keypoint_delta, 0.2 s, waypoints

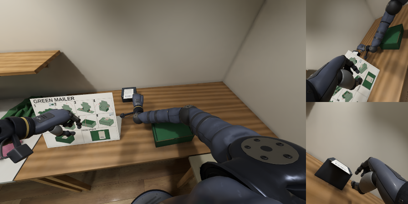R -131 583 624, -10 60 79, -8 -80 60, 12, tips 15 28 124, 15 66 126, 6 44 75, -10 40 66, -21 39 60. L -302 380 228, 3 98 17, -45 17 -88, 5, tips 14 -33 125, 16 -62 125, 6 -44 74, -10 -40 66, -21 -39 60. Base. Head -28 45. Camera 664, 0 71 71, 100 0 0

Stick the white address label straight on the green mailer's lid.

R479503504499493506500499499t500500500i500500500m500500500r500500499l500500500 L500500500t500500500i500500500m500500500r500500500l500500500 B500500500
